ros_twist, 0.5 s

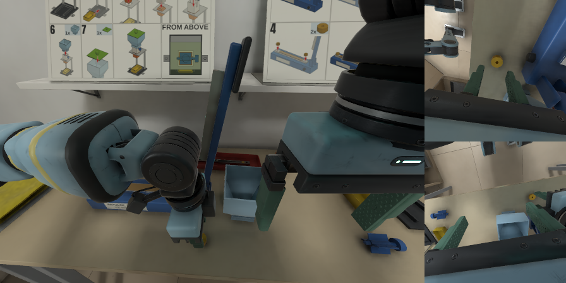R 346 -120 988, 0 0 -100, 0 100 0, 110. L 413 28 816, 0 -12 -99, 100 -5 0, 41. Base. Camera 255 0 1152, 84 0 -54, 0 -100 0

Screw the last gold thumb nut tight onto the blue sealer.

right_twist: {linear: {x: 0.000, y: 0.000, z: 0.000}, angular: {x: 0.00, y: 0.00, z: 0.00}}
right_gripper: {position: 0.110}
left_twist: {linear: {x: 0.000, y: -0.001, z: -0.010}, angular: {x: -0.01, y: 0.00, z: 0.00}}
left_gripper: {position: 0.038}
cmd_vel: {linear: {x: 0.000, y: 0.000}, angular: {z: 0.000}}
